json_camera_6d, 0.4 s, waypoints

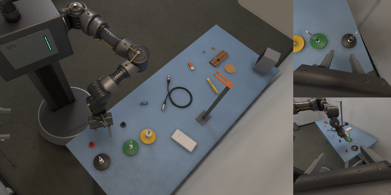R -553 102 890, 84 5 53, 30 79 -54, 110. L -215 192 1136, 6 84 54, -97 18 -18, 50. Camera 1252, 8 -46 -89
{"right": {"position": [-0.553, 0.102, 0.890], "rotation": [0.447, -0.617, -0.647, 0.297, 0.785, -0.543], "gripper": 0.110}, "left": {"position": [-0.215, 0.192, 1.136], "rotation": [0.252, 0.510, -0.823, -0.966, 0.185, -0.181], "gripper": 0.050}}

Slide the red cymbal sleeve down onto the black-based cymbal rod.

{"right": {"position": [-0.553, 0.102, 0.890], "rotation": [0.447, -0.617, -0.648, 0.297, 0.785, -0.543], "gripper": 0.110}, "left": {"position": [-0.290, 0.214, 1.152], "rotation": [0.158, 0.524, -0.837, -0.987, 0.085, -0.133], "gripper": 0.050}}
